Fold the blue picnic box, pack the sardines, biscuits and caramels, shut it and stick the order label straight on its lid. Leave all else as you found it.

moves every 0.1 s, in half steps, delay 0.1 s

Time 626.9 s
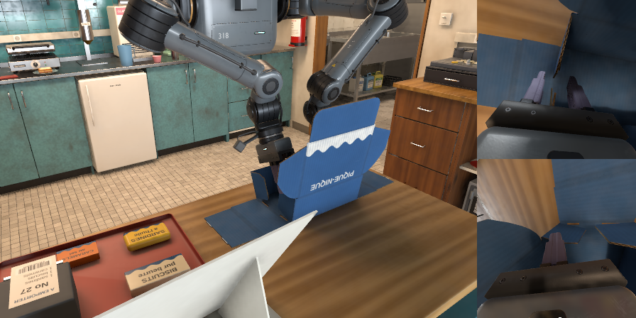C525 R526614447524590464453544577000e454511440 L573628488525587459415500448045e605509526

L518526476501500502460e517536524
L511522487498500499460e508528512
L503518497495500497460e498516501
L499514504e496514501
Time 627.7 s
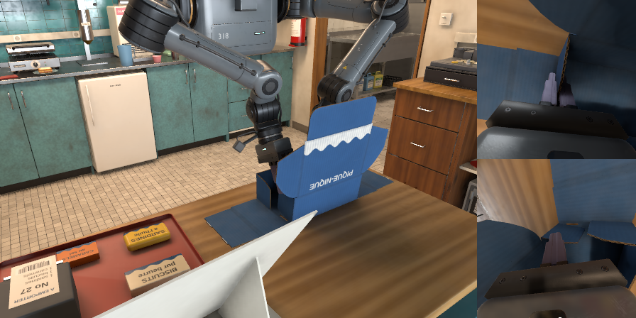C525 R526614448524590464452543577000e454511440 L575630482523590462415500447007e610514530

R494512500
R490488507
R481464514501496504500
R464468506505474511500e460460497
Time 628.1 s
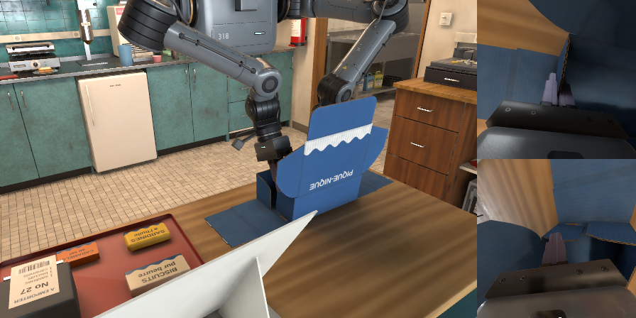C525 R524610449524590465451543576000e453509439 L575630482523590462415499447006e610514530

R447490488510450520500
R436504480513440525500
R437504482513438525500
R439504482513436525500
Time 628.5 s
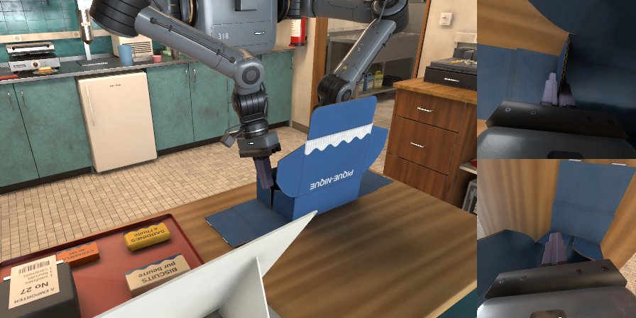C525 R514609446520596479422528556000e442504439 L575630483523590462415500447006e610514530

R439506482513436525500
R439510484513438525500e478500502
R439512484513438525500e484506500
R434520479509438518500e474516503
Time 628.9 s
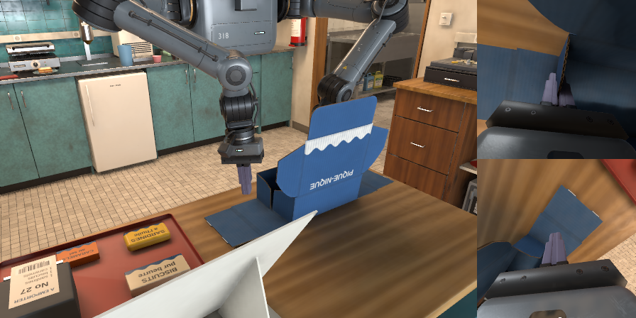C525 R500610441507600496401508514000e434501439 L575630483523590462415499447006e610513530

R430530472505436511500e460520505
R423544472502434506500e451528510 Le498510499
R430554474499436502500e453532511
R447570482500450500500e465544510
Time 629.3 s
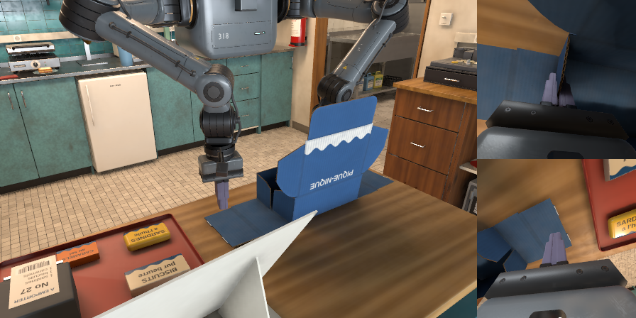C525 R485617435500600500406500466000e426505441 L575630483523590462415499447006e610514530

R468576490500468500500e487546506
R487550497
R496516501498496501500
hold
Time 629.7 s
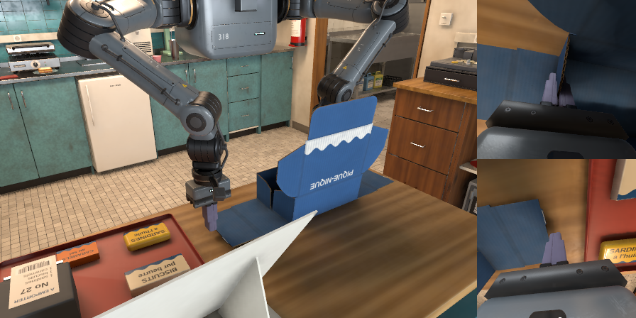C525 R480630433500600500415500448000e422513442 L575630483523590462415499447006e610514530

hold
hold
hold
R499502504
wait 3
R502516506502500499500
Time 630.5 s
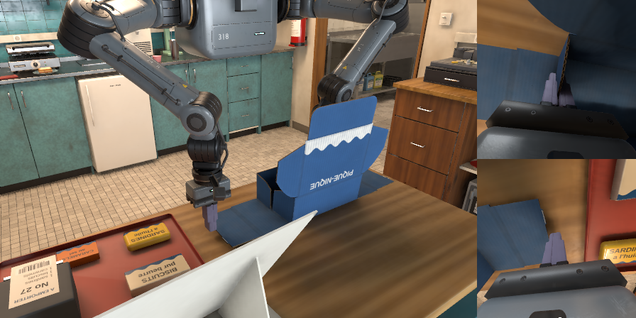C525 R479630433500600500415500448000e423514442 L575630483523590462415500447006e610514530

R504530505
R504528505
R502518506
R504510507
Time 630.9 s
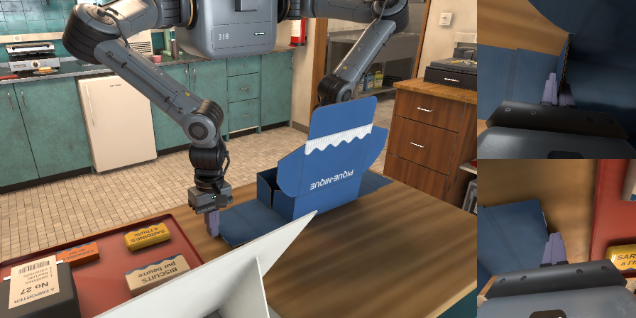C525 R480634433500600501415500448000e425516442 L575630483523590462415499447006e610514530

R508502508
R508498508
R504490507501500498500
R504480507508500485500
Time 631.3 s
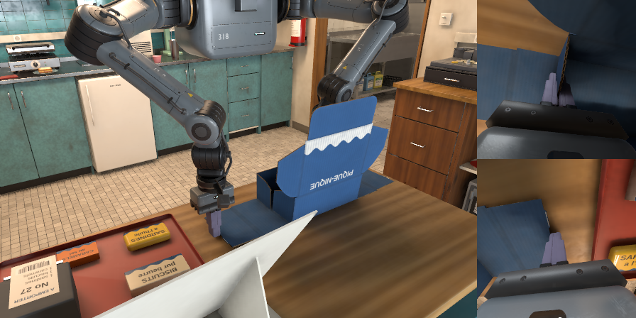C525 R481634434500600500415500448000e426517442 L575630483523590462415500447006e610514530

R507474509517500472500
R510470507520498467500
R513470509520498467500
R515480510521500465500
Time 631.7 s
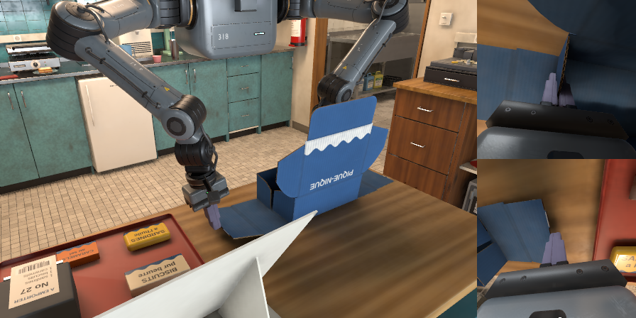C525 R483628435521597513418525449000e412515445 L576630483523590462415500447006e610514531

R518490512521500465500
R521498515521500465500
R525504516521500465540
R531508520521500465540
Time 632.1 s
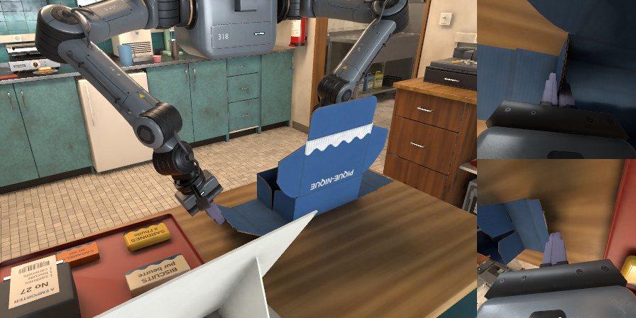C525 R486626436542587526426550454000e407516448 L576630483523589462415500447006e610513531

R531504520519502465540e498522507
R525480516508510469540
R520456511496518472540
R523448516489520476540
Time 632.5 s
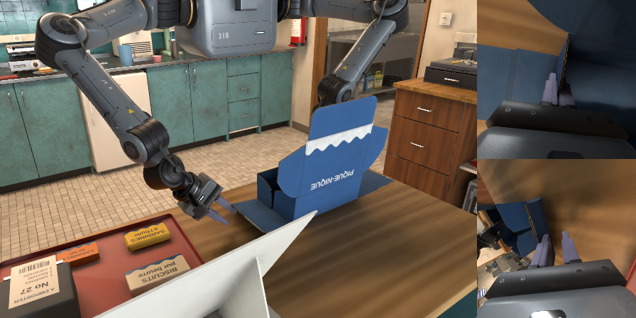C525 R492622439565570529440571463039e400520452 L576630483523589462415500447006e610513531

R533452522487520483531
R541462528488520487500
R547474533490518486500
R550490538493514490500
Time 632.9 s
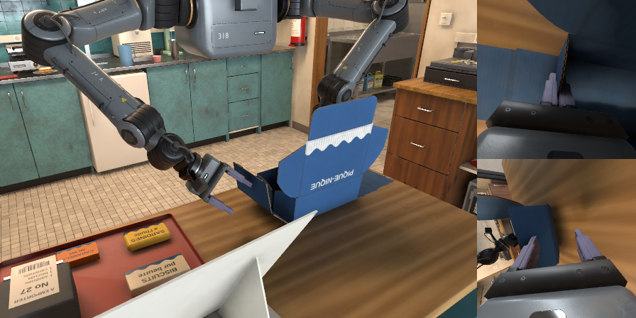C525 R501613444576564513443575465070e393519457 L576630483523589462415500447006e610513530

R558498542496508493500
R572502548498504499500
R580506554497500505490e558526469
R564512544491500513500e559514467
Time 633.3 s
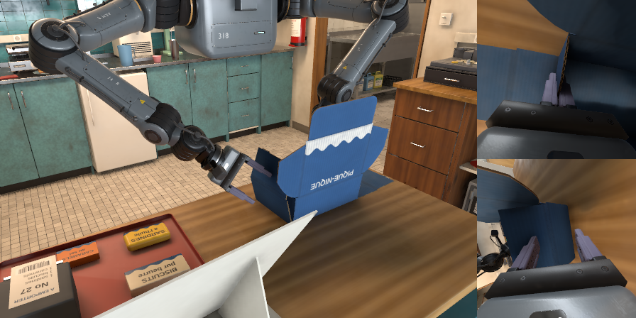C525 R516613454578562508444575466070e401524453 L576630483523589462415500447006e610513530

R539514528487500520482
R524512518485500527500
R514516513482498532493
R507518509480498533500
